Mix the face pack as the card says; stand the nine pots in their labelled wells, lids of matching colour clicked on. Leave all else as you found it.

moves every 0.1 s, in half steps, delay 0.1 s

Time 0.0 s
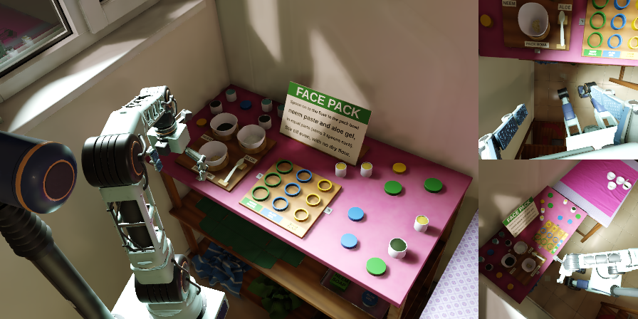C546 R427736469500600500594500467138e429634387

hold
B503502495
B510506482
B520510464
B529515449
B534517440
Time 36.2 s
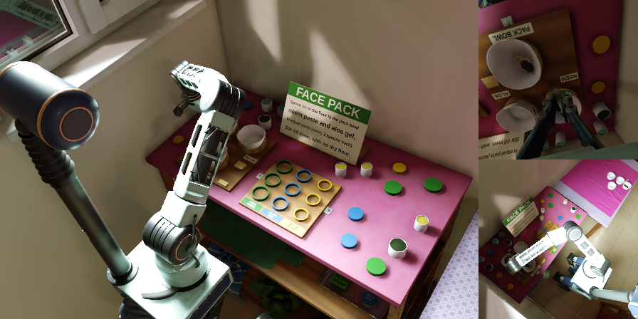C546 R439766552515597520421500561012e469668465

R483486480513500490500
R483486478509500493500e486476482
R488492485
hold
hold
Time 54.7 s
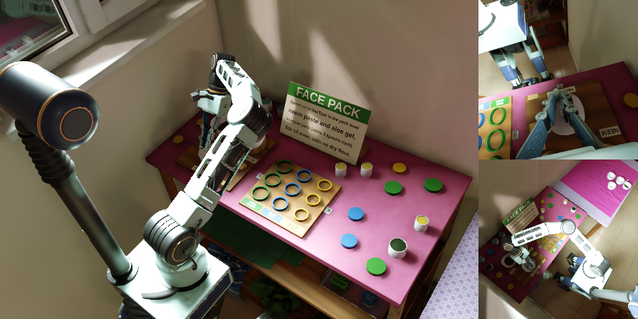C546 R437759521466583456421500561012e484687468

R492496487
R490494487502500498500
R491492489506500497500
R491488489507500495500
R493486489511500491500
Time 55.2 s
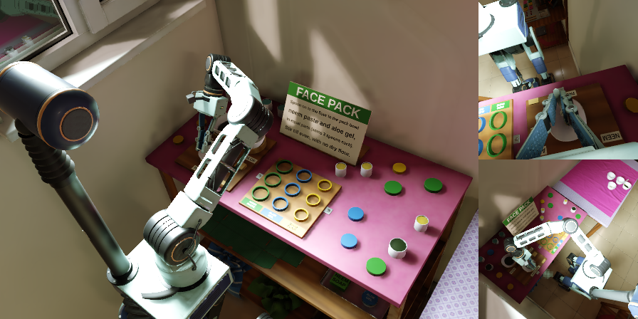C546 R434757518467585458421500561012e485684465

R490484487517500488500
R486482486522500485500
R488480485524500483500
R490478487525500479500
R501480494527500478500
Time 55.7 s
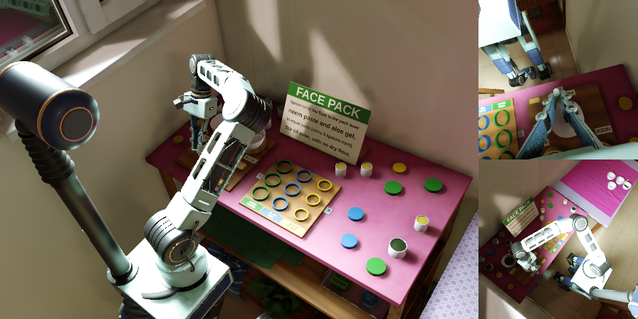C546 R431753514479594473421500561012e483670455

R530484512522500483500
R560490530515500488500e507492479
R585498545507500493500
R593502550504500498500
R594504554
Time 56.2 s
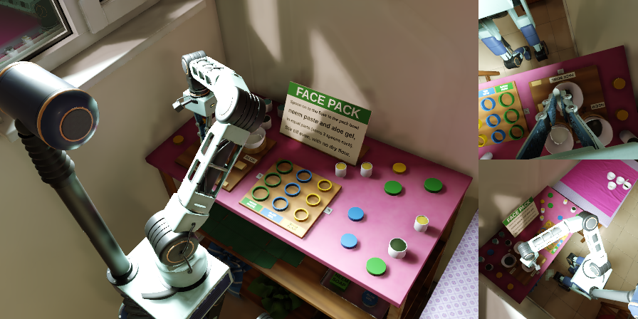C546 R442749519492599490421500561012e482663447

R589508551498500500500
R563520538489500507500
R536532526482500514500
R519538520474500519500
R512538515472500520500
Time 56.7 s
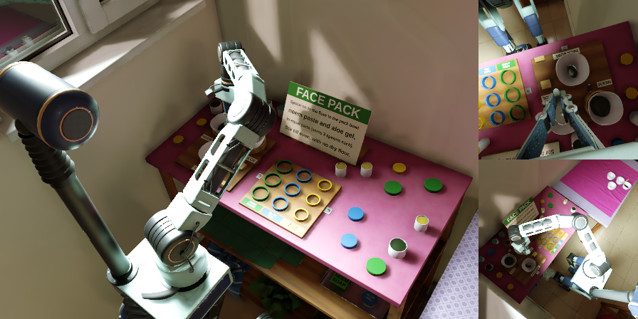C546 R462754531486597482421499561012e487676456

R505536509482500514500
R502528504
R502520502509500491500
R500518502520500483500
R500514502526500481500e516458456
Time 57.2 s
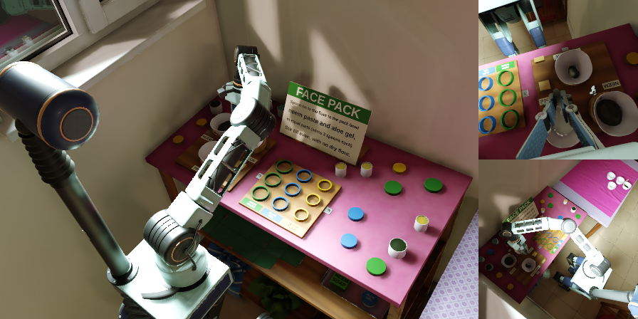C546 R464762533478593471421500561012e486687466

R504514503524500483500
R507512507520500485500
R505510507517500488500
R502506504518500486500
R502504500522500483500
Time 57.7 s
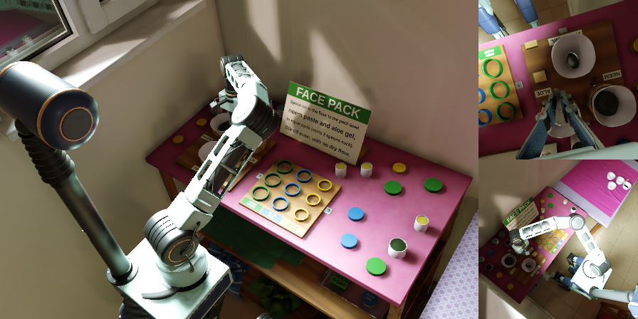C546 R464766534493599491421500561012e489678456

R500500498526500481500
R498498498528500480500
R496494497527500478500
R493490493525500479500
R490488487522500483500
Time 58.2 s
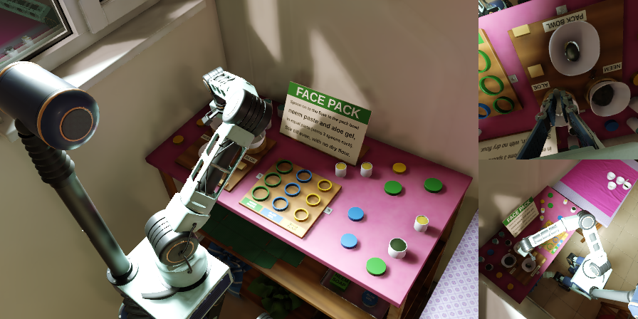C546 R464766534512598515421500561012e484664447

R490486483518500486500
R485486480513500490500e474466471
R481488476509500495500
R488492483504500498500
hold
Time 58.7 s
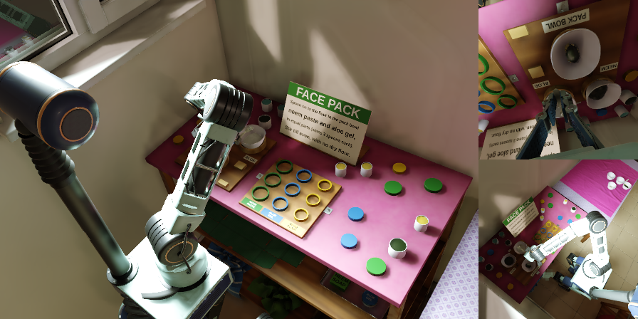C546 R460763529523592530421500561012e475653438

hold
hold
hold
hold
hold
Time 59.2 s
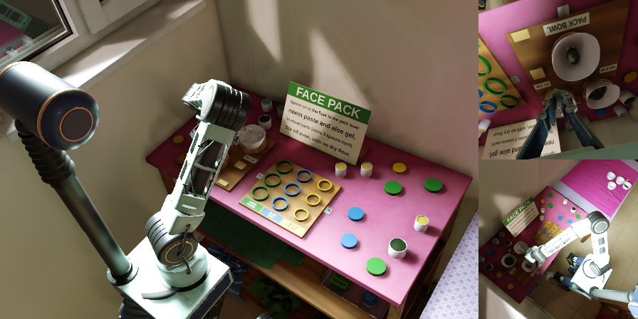C546 R460762528523592530421500561012e475652438

hold
hold
hold
hold
hold
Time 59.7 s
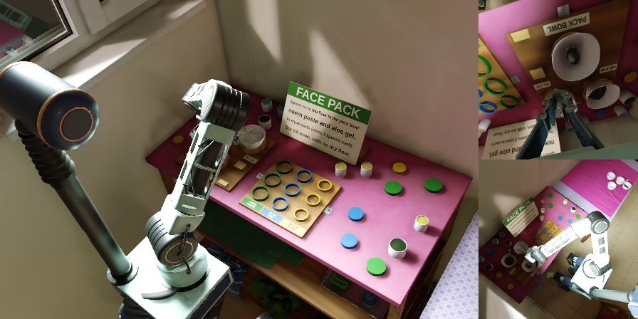C546 R460762528523592530421500561012e475652438

R480498488498500502500
R458494475496500502500
R439490462493500505500
R423490454491500507500
R417490450489500507500e483488494
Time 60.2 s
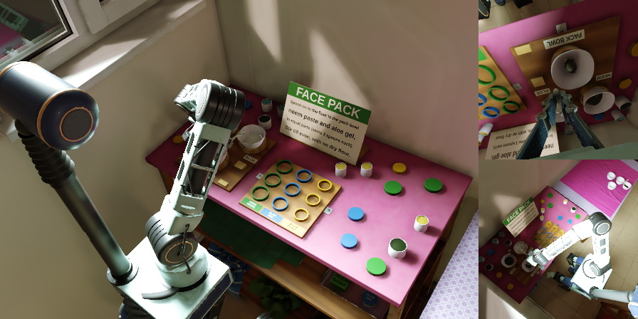C546 R452761523521594528421500561012e471650437

R417488450487500510500e490492497
R428488455483500512500e501500504
R441488465482500514500
R463490483476500519500
R486490498473500522500
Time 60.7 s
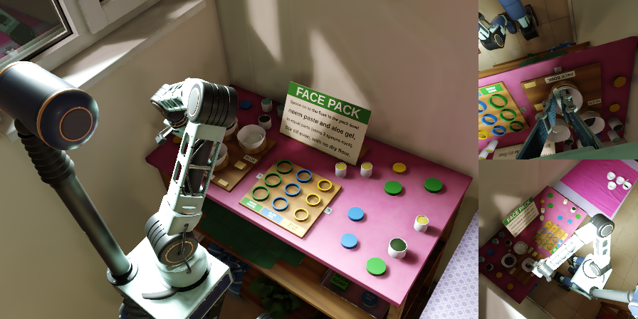C546 R432757511513598516421500561012e469648436

R501492508471500524500
R507494511471500522500
R512496515471500522500
R512498517473500522500
R512500517473500522500
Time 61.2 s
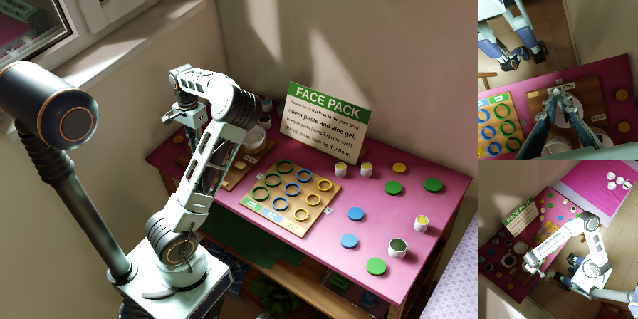C546 R431755512492599489421500561012e481661447

R512502517472500520500
R514508518472502520500
R514514518475502521500
R514516518476500519500
R512514515480500515500
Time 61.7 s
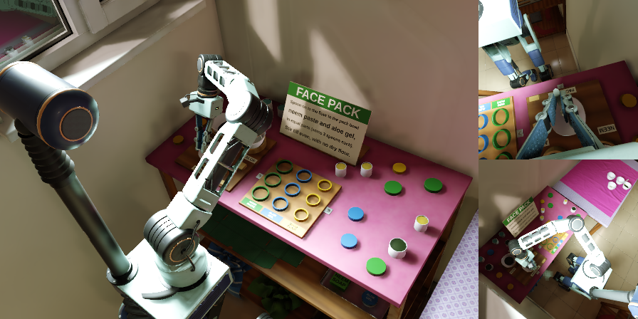C546 R435756517472589465421500561012e485679461

R505510509487500510500
hold
hold
R500500498502500498500
hold
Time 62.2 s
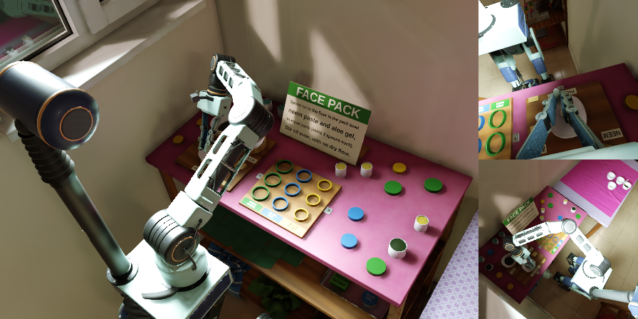C546 R436759519465583456421500561012e485687467

hold
hold
hold
hold
hold
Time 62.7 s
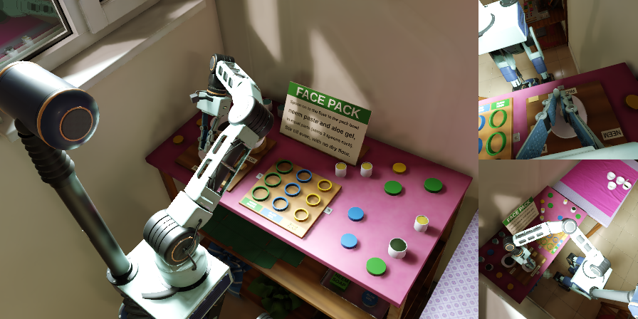C546 R437759519466583456421500561012e485686466

hold
hold
hold
hold
hold
